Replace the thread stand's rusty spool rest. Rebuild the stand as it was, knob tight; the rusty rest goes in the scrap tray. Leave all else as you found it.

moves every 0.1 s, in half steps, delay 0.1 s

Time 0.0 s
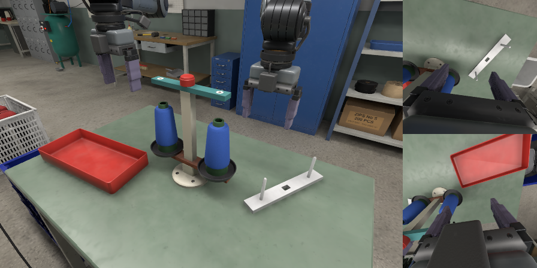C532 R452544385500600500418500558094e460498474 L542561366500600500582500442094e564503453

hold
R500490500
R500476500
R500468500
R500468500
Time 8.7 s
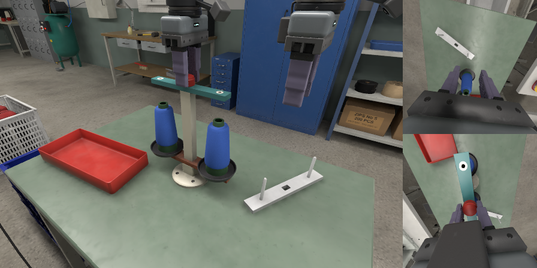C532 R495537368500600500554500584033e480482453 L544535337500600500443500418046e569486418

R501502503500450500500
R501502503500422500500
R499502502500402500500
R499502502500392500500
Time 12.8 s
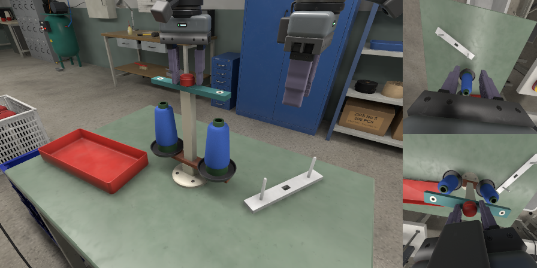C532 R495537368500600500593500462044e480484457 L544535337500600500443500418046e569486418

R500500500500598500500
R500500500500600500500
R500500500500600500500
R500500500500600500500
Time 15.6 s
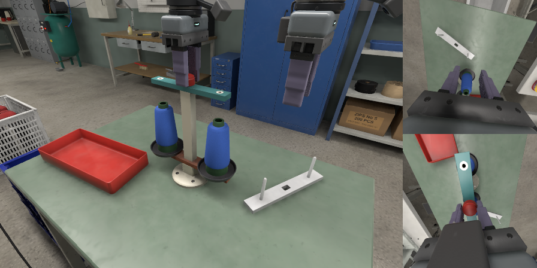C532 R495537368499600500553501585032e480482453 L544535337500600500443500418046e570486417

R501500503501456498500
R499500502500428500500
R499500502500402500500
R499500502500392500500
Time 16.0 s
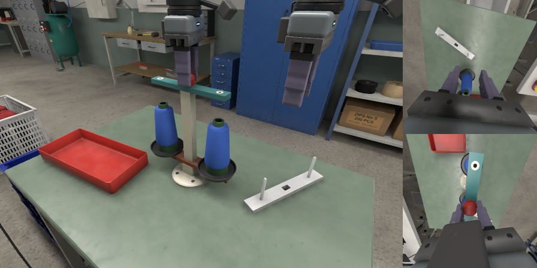C532 R495537368500600500513500599032e480483455 L544535337500600500443500418046e570486417

R499500502500390500500
R500500500500390500500
R500500500500390500500
R500500500500392500500
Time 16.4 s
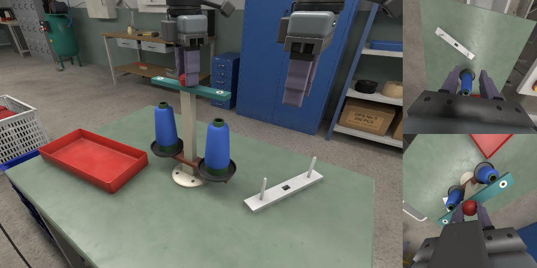C532 R495537368500600500435500576032e480484457 L544535337500600500443500418046e570486418

R501500498500392500500
R501500498500392500500
R501500498500392500500
R503500499500392500500
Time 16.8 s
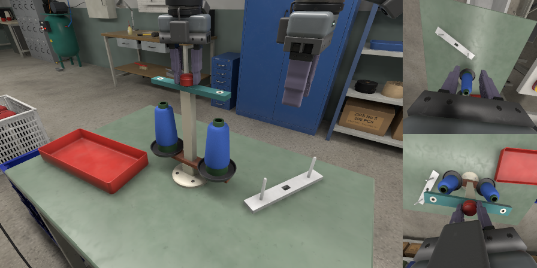C532 R495537368500600500400500503032e481483457 L544535337500600500443500418046e570486418

R503500499500392500500
R503500499500392500500e500500494
R503500499500392500500
R504500500500392500500e500500500
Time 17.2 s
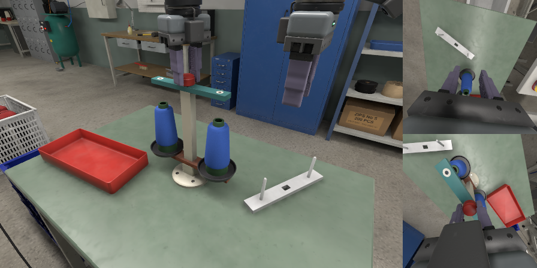C532 R495537368500600500431500427032e481483456 L543535337500600500443500418046e569486418

R504500500500394500500
R504500500500392500500e499500502
R504500500500392500500
R506500500500392500500e499500502
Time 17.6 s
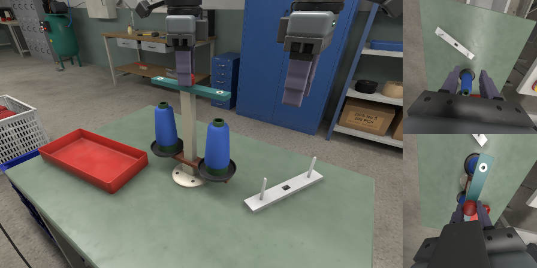C532 R494537368500600500507500400032e481483456 L543535337500600500443500418046e569486417

R506500502500392500500
R506500502500392500500e501502503
R506500502500392500500
R505500504500392500500e501500503
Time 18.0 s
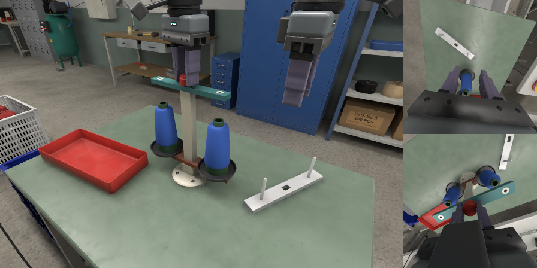C532 R495537368500600500579500438032e481483455 L544535337500600500443500418046e569486418

R505500504502396501500e500500504
R503500503502416501500
R503500503502440501500
R503500503502468501500e500502504
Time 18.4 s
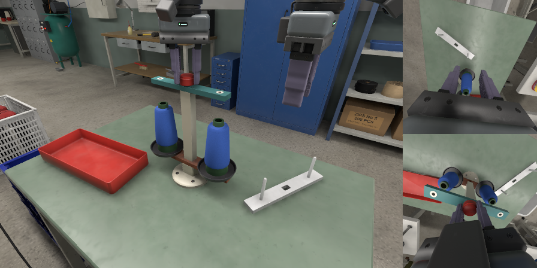C532 R495537368500600499600500504032e481483455 L544535337500600500443500418046e569486418

R503500503502490501500
hold
hold
R502500501500500500500
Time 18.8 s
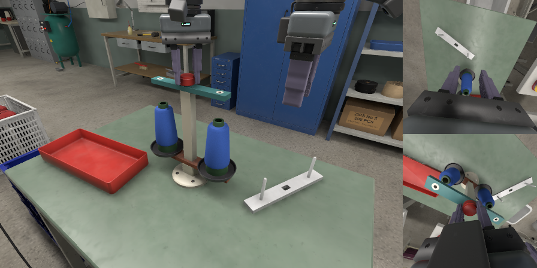C532 R495537368500600500599500514032e481483456 L544535337500600500443500418046e569486418

hold
hold
hold
R501500503500492500512
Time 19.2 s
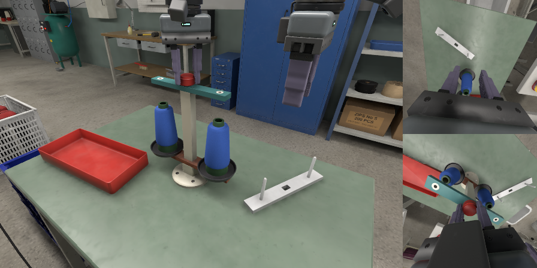C532 R495537368500600500599500514032e481483456 L544535337500600500443500418046e569486418

R500500504500484500500
hold
R500500504502498501500
hold
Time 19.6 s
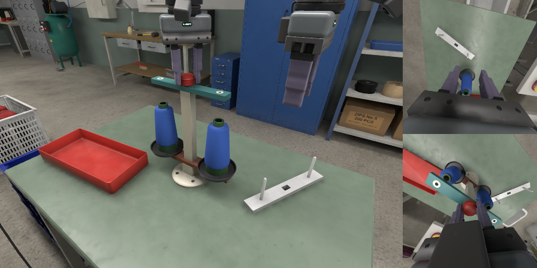C532 R495537368500600500598500522043e481483456 L544535337500600500443500418046e569486418

R500500500500500500500
hold
hold
hold
R500500500500546500500
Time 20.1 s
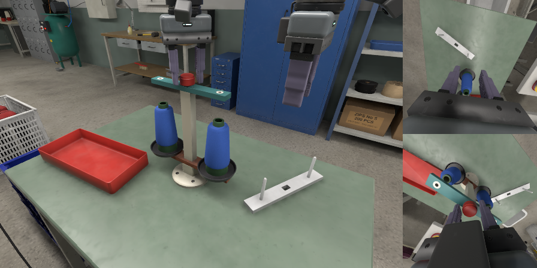C532 R495537368500600500598500522044e481483456 L544535337500600500443500418046e569486418

R500500500500594500500
R502500501500608500500
R500500500499608502500
R500500500499608502500
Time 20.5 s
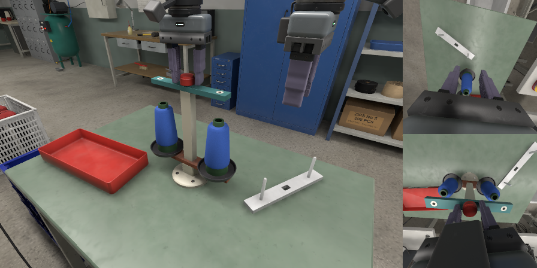C532 R495537368500600500585500448044e480484457 L544535337500600500443500418046e569486418

R500500500500606500500
R500500500500606500500
R500500500500608500500
R500500500500608500500
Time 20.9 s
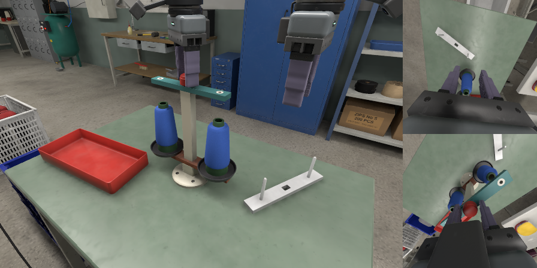C532 R495537368500600500518500402044e480484457 L544535337500600500443500418046e569486418

R500500500500606500500
R500500500500608500500
R500500500500608500500
R500500500502608501500
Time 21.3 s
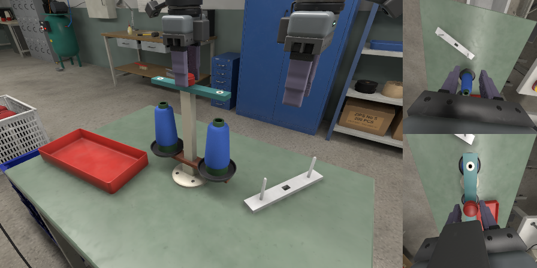C532 R495537368500600500440500420044e480483455 L544535337500600500443500418046e569486418

R500500500502608501500
R501500498500606500500
R500500500500606500500e499500497
R500500500502608501500e497502503
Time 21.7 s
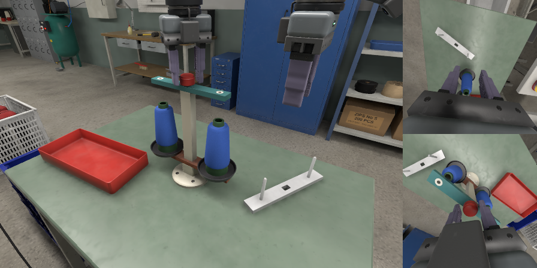C532 R495537368500600500400500491044e480482453 L544535337500600500443500418046e569486418

R499500502502608501500
R500500500500608500500e500498500
R501500498500608500500e500502506
R499500502500608500500
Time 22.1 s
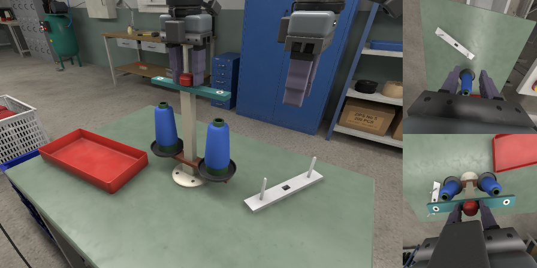C532 R495537368500600500426500568044e480482453 L544535337500600500443500418046e569486417

R500500500499608502500e499500502
R501498498499608502500e498502506
R499500502500608500500
R499500502500600500500e502502501
